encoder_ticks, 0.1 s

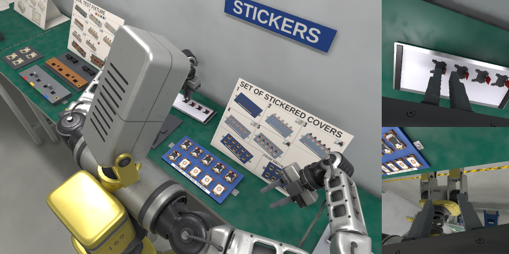R joints 119 73 -123 102 -43 97 -144, 315 -294 159, -47 47 -75, -27 -88 -39, 39. L joints 92 32 -105 58 -81 79 -151, 577 261 45, 0 0 -100, 6 -100 0, 14. Torso joints 371. Base. Camera -105 -349 899, 49 42 -76, 65 -76 0
3397,2874,653,3205,1554,3153,408,39,3089,2413,855,2710,1124,2942,327,14,371,0,0,2048

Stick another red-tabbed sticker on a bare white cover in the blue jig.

3397,2874,653,3205,1554,3153,408,39,3084,2412,854,2708,1123,2937,327,14,371,0,0,2048
